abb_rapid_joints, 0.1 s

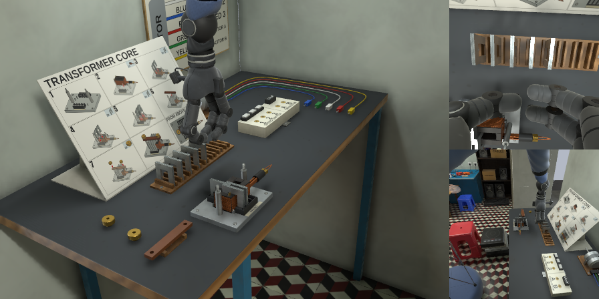R joints -7 124 -18 120 -50 17 -90, 504 -650 920, 1 2 -100, -84 -54 -2, 5, tips 0 -15 159, 15 13 160, -15 13 160. Torso joints 620. Camera 834 261 1390, -34 -82 -46, -92 40 -5
MoveAbsJ [-7.1,124.1,-18.4,119.9,-49.7,17.3,-89.8], vmax, fine, tool0;
g_MoveTo 5.3;
Set_thumb [0.0,-14.7,158.5];
Set_index [15.2,13.1,160.0];
Set_middle [-15.2,13.2,160.2];
Set_torso [620.4];

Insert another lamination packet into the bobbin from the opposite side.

MoveAbsJ [-7.0,123.9,-21.5,115.1,-49.5,18.6,-95.4], vmax, fine, tool0;
g_MoveTo 5.5;
Set_thumb [0.0,-14.6,158.6];
Set_index [15.2,12.9,159.9];
Set_middle [-15.2,12.8,160.2];
